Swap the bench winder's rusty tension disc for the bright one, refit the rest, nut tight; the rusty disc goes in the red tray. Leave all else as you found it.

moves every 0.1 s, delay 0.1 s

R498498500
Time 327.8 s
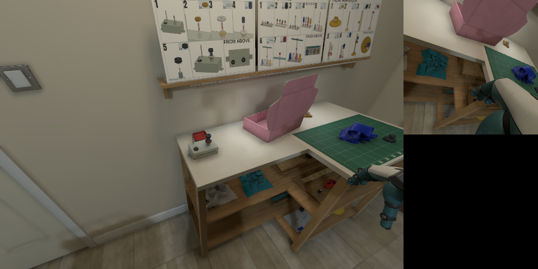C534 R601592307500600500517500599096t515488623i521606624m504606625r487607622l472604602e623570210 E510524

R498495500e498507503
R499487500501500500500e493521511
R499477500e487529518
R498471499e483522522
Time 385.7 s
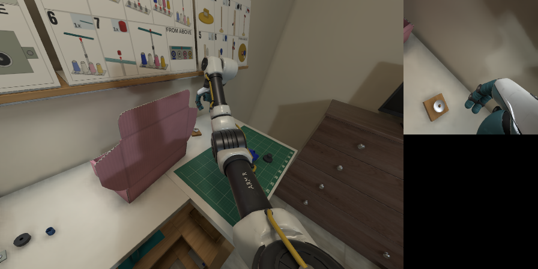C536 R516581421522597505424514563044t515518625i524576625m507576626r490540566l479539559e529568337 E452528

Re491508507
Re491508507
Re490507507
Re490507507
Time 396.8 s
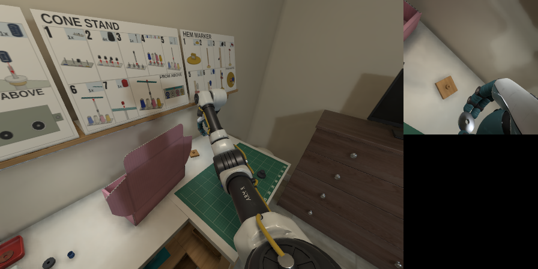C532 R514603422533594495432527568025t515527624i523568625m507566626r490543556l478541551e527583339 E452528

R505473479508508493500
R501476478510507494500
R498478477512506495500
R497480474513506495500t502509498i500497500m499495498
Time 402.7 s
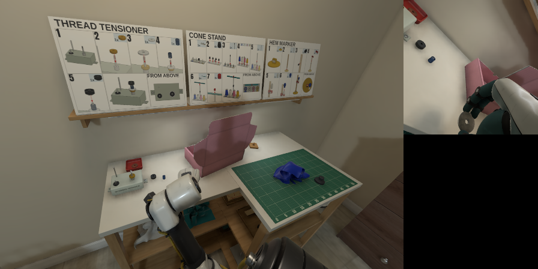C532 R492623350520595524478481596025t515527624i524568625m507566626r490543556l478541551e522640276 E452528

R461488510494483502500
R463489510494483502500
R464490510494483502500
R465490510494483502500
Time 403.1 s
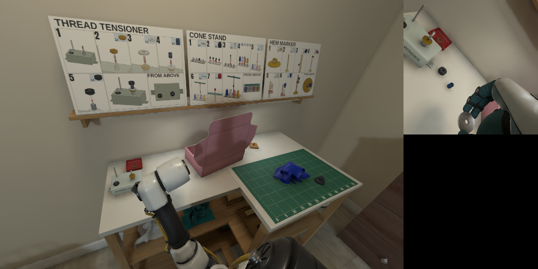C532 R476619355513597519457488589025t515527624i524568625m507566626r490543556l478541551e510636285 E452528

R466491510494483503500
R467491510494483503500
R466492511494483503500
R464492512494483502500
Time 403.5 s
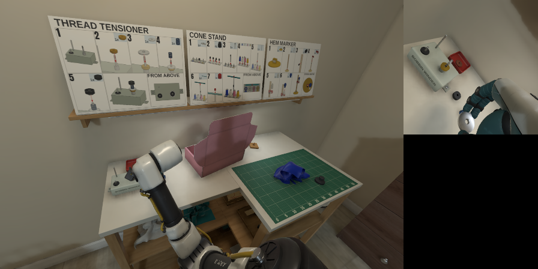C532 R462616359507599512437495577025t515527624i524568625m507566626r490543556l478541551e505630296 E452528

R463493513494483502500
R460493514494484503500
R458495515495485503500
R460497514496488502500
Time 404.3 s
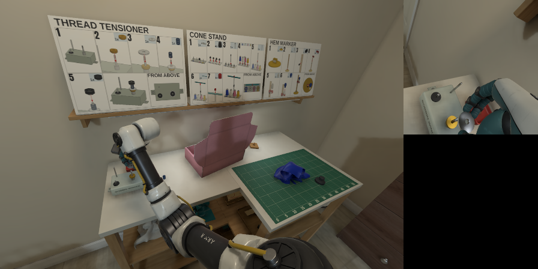C532 R432614370501600500413501550025t515527624i524568625m507566626r490543556l478541551e490613308 E452528

hold
R500499499
hold
hold
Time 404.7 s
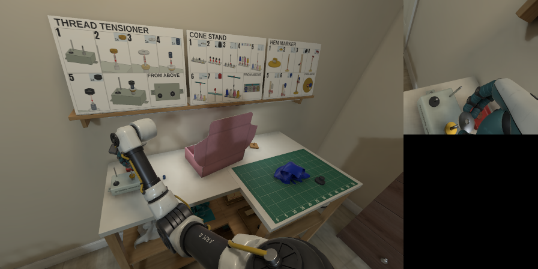C532 R430616371500600500413500550025t515527624i524568625m507566626r490543556l478541551e488613308 E452528

R501504500
R501510501501500501500
R501513501
R501511499
R500506498
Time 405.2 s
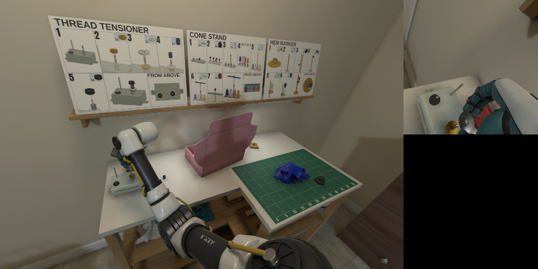C532 R430619372499600501413499550025t515527624i524568625m507566626r490543556l478541551e490615307 E452528

hold
hold
R500498499
hold
R500498499500500499500
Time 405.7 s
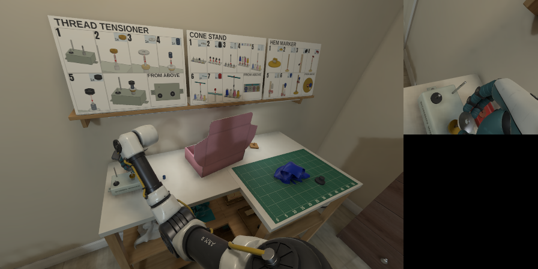C532 R430622372499600501413499550025t515527624i524568625m507566626r490543556l478541551e491616307 E452528

R500499499
R500500499499500499500
R501501499
R501500499500500500500
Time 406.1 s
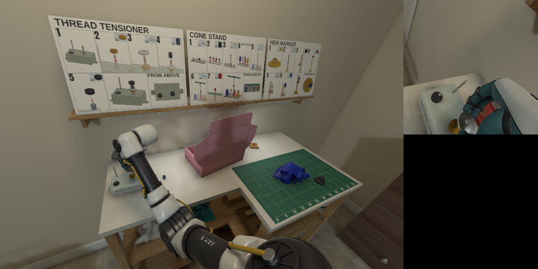C532 R430622372501600500413501550025t515527624i524568625m507566626r490543556l478541551e490615307 E452528

R500500498
R500500498
hold
R500500499
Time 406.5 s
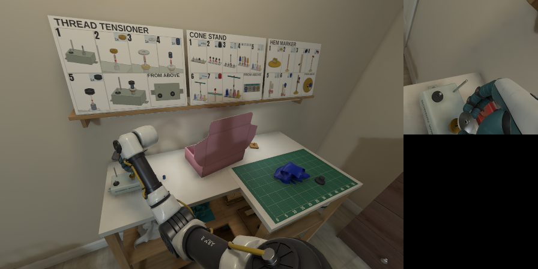C532 R430623372501600500413501550025t515527624i524568625m507566626r490543556l478541551e491616307 E452528

R500500499
hold
R500500499
R500501499
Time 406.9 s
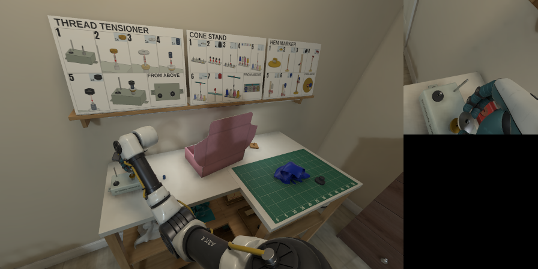C532 R430623372501600500413501550025t515527624i524568625m507566626r490543556l478541551e491616306 E452528

R500502499t502508499i499496499m499495498
R500503498
R500504498
R500505498
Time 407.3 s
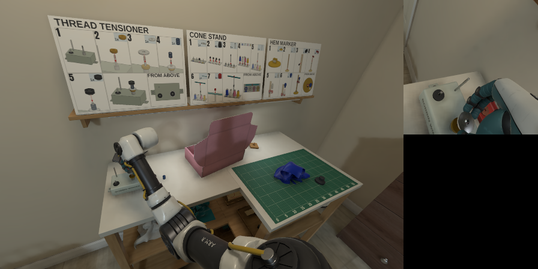C532 R430625372501600500413501550025t517526625i524568625m506566625r490543556l478541551e491616306 E452528

R501504499
R501504499
R500504499t499508498m500496499
R500504498
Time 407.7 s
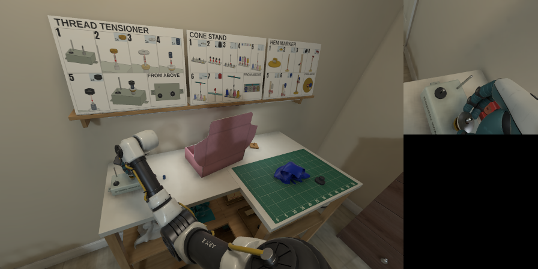C532 R430628372501600500413501550025t517527625i523568625m506565625r490543556l478541551e492617306 E452528

R500504498
R500503499
R500503499
R500502499
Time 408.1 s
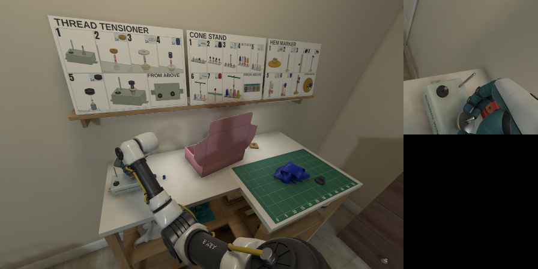C532 R430630372501600500413501550025t516527624i523568625m506566625r490543556l478541551e492618305 E452528

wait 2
Rt500504499i500498499m500498499
Rt500500501i500500501m500499500
Rt500498500i500502500m500502500
Rt500496500i500504500m500505500
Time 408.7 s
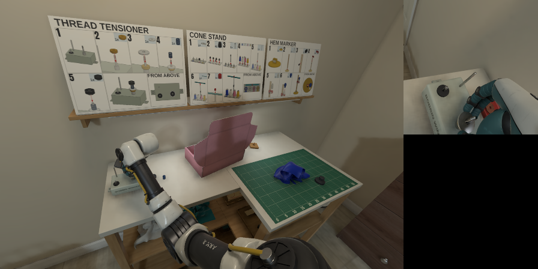C532 R430631372501600500413501550026t516526625i524568625m506566625r490543556l478541551e493618305 E452528

Rt500495499i500506500m500508500r500499502l500499501
Rm500506500r500500504l501497503
Ri500501500m500503500r500499504l501498505
hold
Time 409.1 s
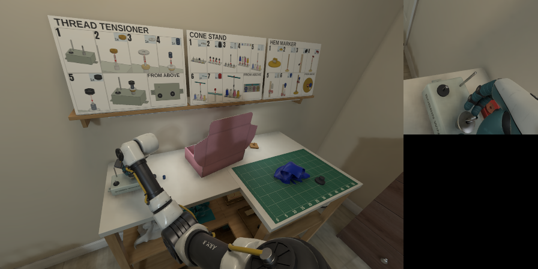C532 R430631372501600500413501550037t516521624i524573625m506573625r490542558l478540552e493619305 E452528

R500494498t499500500i500499500r500497504
R500488498r500498504l500500502
R500481499r500499505
R500479499r500500502l501500502
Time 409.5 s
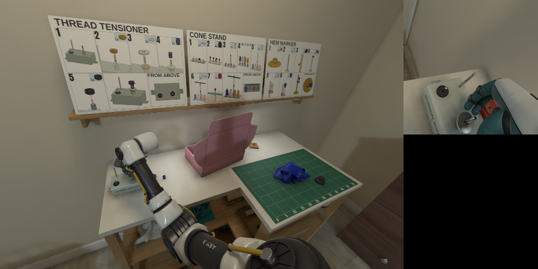C532 R430629372500600500413500550038t515520624i524573625m506573625r490540563l478539556e492618305 E452528

R500478499r500500502l501500502
R501478499
R504479500500503500500l500500502
R509482503500506500500l500500501
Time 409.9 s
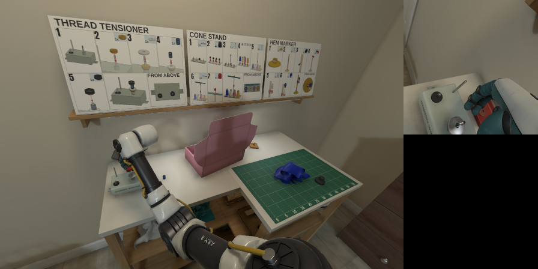C532 R430621372500600500413501550038t515520624i524573625m506573625r490540566l479539559e490615307 E452528

R518489506500512500500
R528495510500520500500
R536504514500526500500
R541512517500530500500
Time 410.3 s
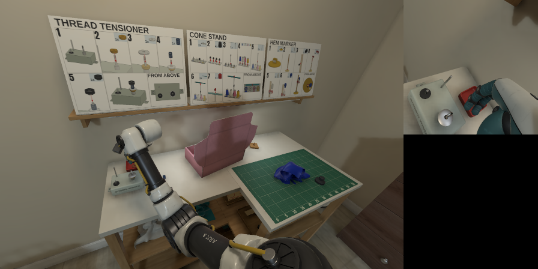C532 R437617375500600500423500564038t515520624i524573625m506573625r490540566l479539560e493615309 E452528

R543521517500531499500
R541526516501530499500
R535530514501525499500
R526530510500519500500
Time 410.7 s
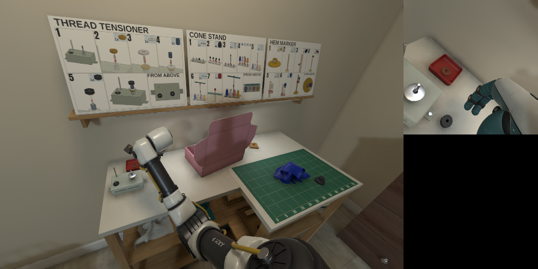C532 R454625382500600499457501590038t515520624i524573625m506573625r490540566l479539560e504621308 E452528

R516527506500512500500
R508521502
R502513499
R500505498
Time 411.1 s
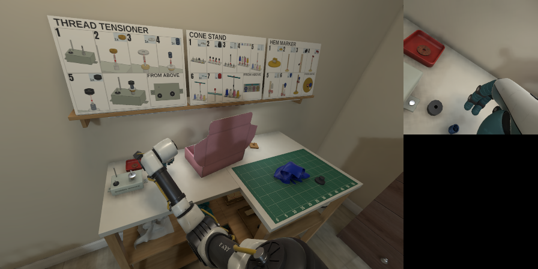C532 R461636385500600499475500597038t515520624i524573625m506573625r490540566l479539560e510625306 E452528

hold
hold
R500498499
R501499499t500504500i500496500m500496500
R501505498i500498500m500498500r500500499l500500499
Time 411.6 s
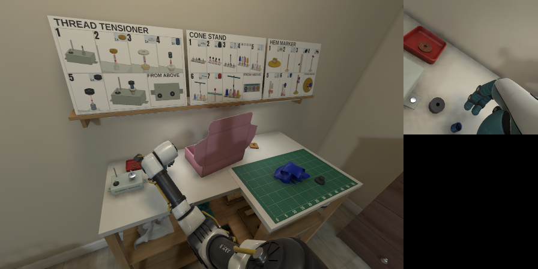C532 R461638385500600500475500597038t515520624i524573625m506573625r490540566l479539560e511626305 E452528

R502512496501501500500i500497500m500497500r500501500l501500500
R501515496t500503500i500498500r500500499
R501514497t500499500i500499500m500499500r500500501l500500501
R500508499t500504499i500498499m500498499r500500499l500500499
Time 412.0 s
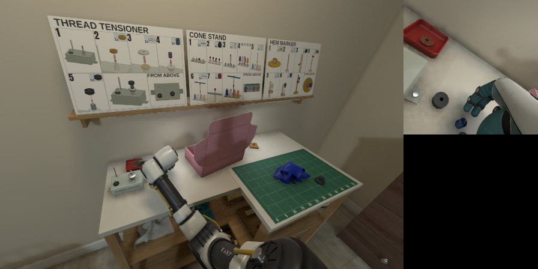C532 R462643385500600500476500597030t515525624i524569625m506570625r490540566l479539559e512628303 E452528

R500503499t500499500i500501500m500499500r500501500l500500501
Rt500500501i500501500r500501500l501500500
Rt500499501r500500501
hold
Rt500506500i500496500m500495500
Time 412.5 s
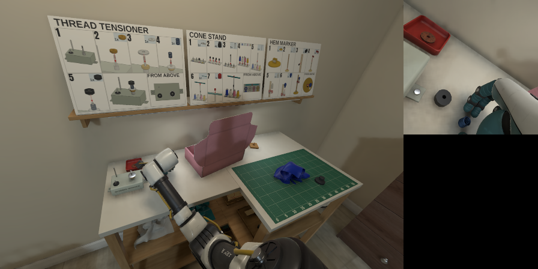C532 R462645385500600500476500597030t515524625i524569625m506569625r490541566l479539560e513628302 E452528

R500498498t500506500
Rt500506500i500496500m500495500r500500499
Rt500505500i500496500m500495500
Rt500505500i500496500m500495500
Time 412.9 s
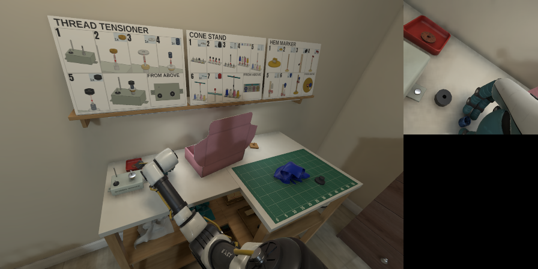C532 R462645385500600500476500597019t515531625i524565625m506564625r490540566l479539560e513628302 E452528

Rt500505500i500496500m500495500
Rt500505500i500495500m500495500
Rt500506500i500495500m500495500
Rt500501500i499500500m500495500
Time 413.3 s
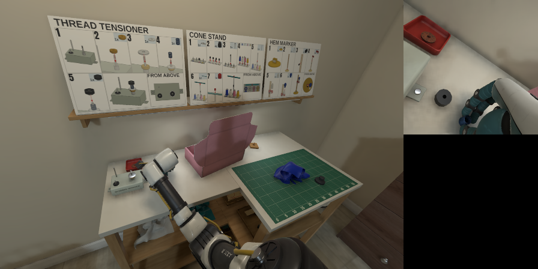C532 R462645385500600500476500597009t515535625i524561626m506557626r490540566l479539560e513628302 E452528

Ri500501500m500495500
R500498499t501506498i500497499m500499499
Rt501510497i500494498m500499498r500500498l500500499
R500493499t501508498i499495499m500500499r500500497l500500498
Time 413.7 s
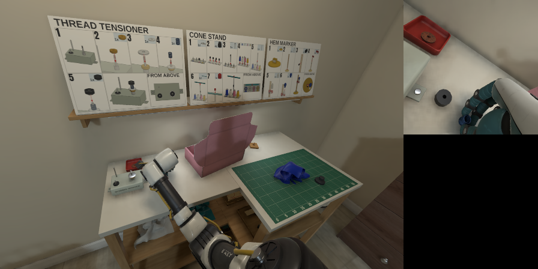C532 R462645385500600500476500597005t515537625i524561626m506553625r490540566l479539559e513628302 E452528

R500484499499500500500i499495499l500500497
R497473498499498500500t502505499r500500497
R492462496500494500500i499494498l500501498
R484456493500489500500r500501498
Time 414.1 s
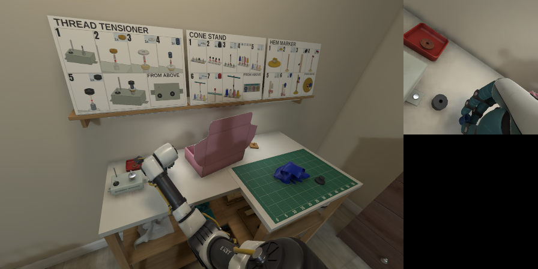C532 R461638384500600499474501596003t514539624i525561626m506553624r490540562l479539556e511627304 E452528

R476456489500483500500
R467461486500477500500
R459467483500471500500
R456474482500469501500
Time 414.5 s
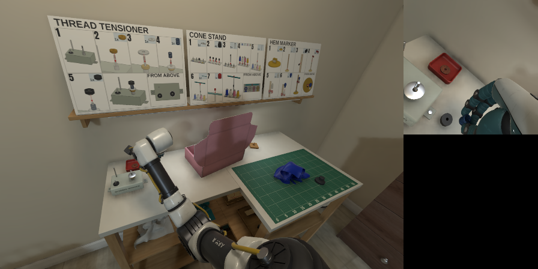C532 R450622380500600500449500586003t514538625i524561626m506553624r490541561l479540556e503621308 E452528

R456482482500468501500
R462490484500472501500t503506499l500500499
R471496487500479500500
R481501491500486501500
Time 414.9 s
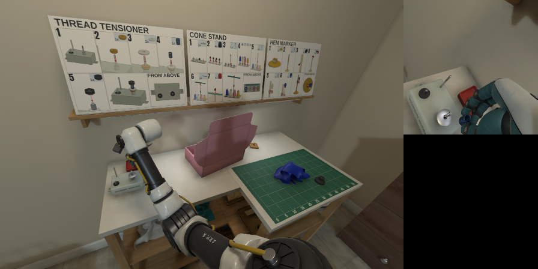C532 R434616374500600500418500558003t514539625i524561626m506553624r490541561l479540555e492615309 E452528

R490506495500493501500
R497507497
hold
hold
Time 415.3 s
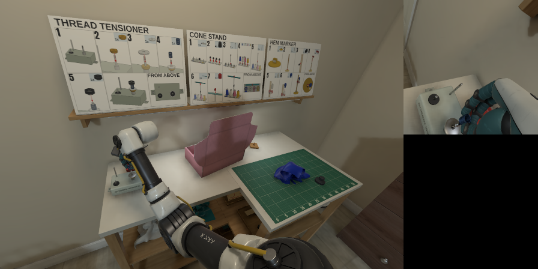C532 R430619372500600500413500550003t514539625i524561626m506553624r490541561l478540555e490614308 E452528

hold
R501499498
R502500498
R503501498501500500500
R502502499
